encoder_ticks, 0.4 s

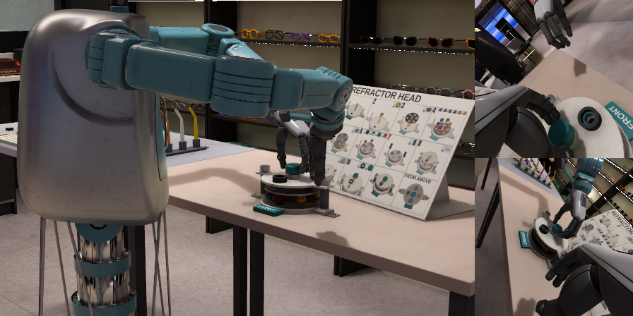R joints 88 53 -91 105 103 -52 -34, 458 -156 990, 0 0 -100, 20 98 0, 32, tips 15 23 125, 24 70 126, 6 70 125. L joints 96 42 -108 114 62 -41 35, 457 83 961, 0 0 -100, -64 77 0, 49, tips 15 -15 124, 24 -78 125, 6 -79 125. Torso joints 342. Base. Camera 113 -1591 1340, 12 97 -21, 99 -12 0
3053,2647,1014,3239,3225,1454,1663,32,15,23,125,24,70,126,6,70,125,3146,2524,820,3350,2753,1581,2448,49,15,-15,124,24,-78,125,6,-79,125,342,0,0,2048

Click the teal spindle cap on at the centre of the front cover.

3053,2647,1014,3239,3225,1454,1663,32,15,23,125,24,70,126,6,70,125,3155,2528,824,3357,2765,1574,2445,49,15,-14,124,23,-79,125,6,-79,125,342,0,0,2048
